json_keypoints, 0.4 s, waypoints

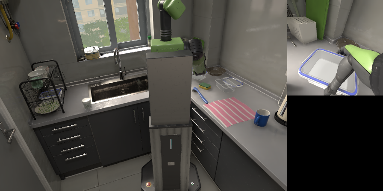R 706 -359 907, 26 22 -94, 63 -78 -1, 96, tips 15 -23 117, 21 116 118, 5 116 120, -13 117 116. Base. Camera -1047 77 1710, 86 7 -51, 3 -100 -8
{"arm": {"points": [674.0, -385.4, 1020.2, 669.2, -313.7, 907.9, 742.0, -403.9, 907.1], "thumb": [15.0, -22.7, 117.4], "index": [21.2, 115.7, 118.5], "middle": [4.5, 115.9, 120.2], "ring": [-12.5, 116.6, 115.8]}, "base": [0.0, 0.0, 0.000]}

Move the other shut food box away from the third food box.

{"arm": {"points": [673.4, -386.3, 992.8, 669.0, -314.8, 880.4, 743.0, -404.2, 880.6], "thumb": [14.1, 13.5, 125.5], "index": [20.7, 90.4, 125.4], "middle": [5.1, 100.1, 123.1], "ring": [-12.4, 110.3, 118.0]}, "base": [0.1, 0.0, 0.000]}
